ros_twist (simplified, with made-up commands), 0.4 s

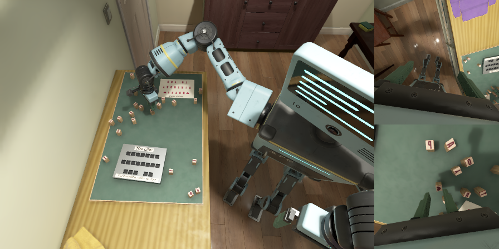R 130 -701 87, 1 1 -100, -39 -92 -1, 31. L 432 9 445, 0 0 -100, 0 -100 0, 110. Base. Camera 596 -184 949, -46 -29 -84, -54 84 0

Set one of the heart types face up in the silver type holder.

right_twist: {linear: {x: -0.008, y: -0.012, z: -0.015}, angular: {x: 0.00, y: -0.01, z: -0.11}}
right_gripper: {position: 0.031}
left_twist: {linear: {x: 0.000, y: 0.000, z: 0.000}, angular: {x: 0.00, y: 0.00, z: 0.00}}
left_gripper: {position: 0.110}
cmd_vel: {linear: {x: 0.000, y: 0.000}, angular: {z: 0.000}}
